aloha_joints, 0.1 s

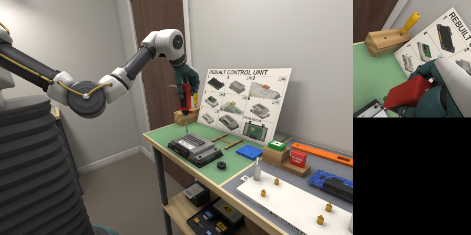R joints 37 28 89 38 -91 -17, 570 -378 214, -1 -4 -100, 94 33 -2, 35, tips 17 21 125, 24 70 126, 5 72 125, -12 59 120, -28 65 109. Torso joints 442. Base. Camera 69 -874 356, 63 71 -32, 72 -68 -9
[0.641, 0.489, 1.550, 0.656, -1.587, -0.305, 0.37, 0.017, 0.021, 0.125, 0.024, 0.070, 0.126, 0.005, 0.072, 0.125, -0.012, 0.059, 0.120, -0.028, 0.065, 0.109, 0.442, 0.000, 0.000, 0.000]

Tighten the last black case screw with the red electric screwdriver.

[0.639, 0.487, 1.547, 0.654, -1.583, -0.308, 0.21, 0.023, 0.073, 0.098, 0.020, 0.037, 0.112, 0.005, 0.050, 0.116, -0.012, 0.059, 0.120, -0.028, 0.065, 0.109, 0.442, 0.000, 0.000, 0.000]
